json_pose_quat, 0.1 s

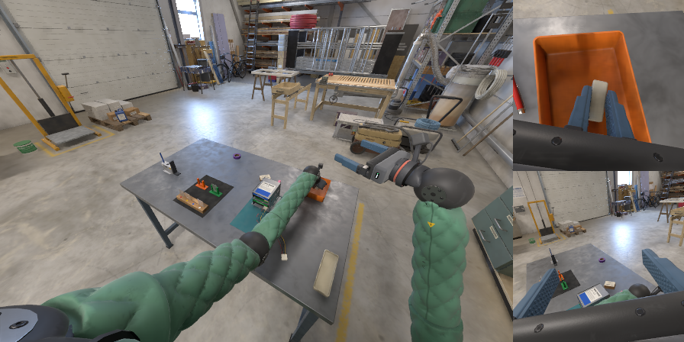R 641 -193 504, 75 65 -7, 66 -75 10, 110. L 993 -228 43, 47 -41 -78, -67 -75 -1, 19. Camera 149 10 775, 77 15 -62, 18 -98 -1
{"right": {"position": [0.641, -0.193, 0.504], "rotation": [0.205, -0.671, -0.292, -0.650], "gripper": 0.110}, "left": {"position": [0.993, -0.228, 0.043], "rotation": [0.115, 0.881, -0.337, 0.311], "gripper": 0.019}}

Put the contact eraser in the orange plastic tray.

{"right": {"rotation": [0.204, -0.672, -0.292, -0.649]}, "left": {"position": [0.993, -0.229, 0.030], "rotation": [0.115, 0.881, -0.336, 0.312], "gripper": 0.000}}
